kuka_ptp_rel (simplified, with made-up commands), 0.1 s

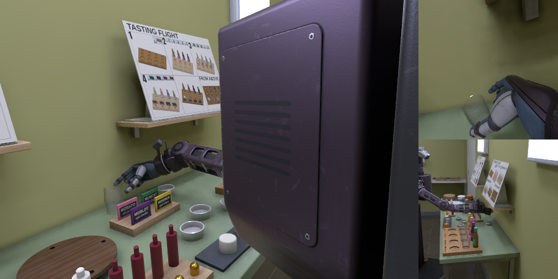R joints 57 1 -31 41 78 -48 9, 661 90 919, -16 84 -53, 98 19 0, 48, tips 13 -2 105, 13 81 106, 5 36 62, -8 34 55, -18 32 50. Torso joints 656. Base. Camera -114 217 1178, 87 -47 -18, -48 -87 -4

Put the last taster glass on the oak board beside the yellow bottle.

PTP_REL {A1 -0.02, A2 -0.84, A3 -0.01, A4 -0.91, A5 -0.11, A6 0.66, A7 -0.50}
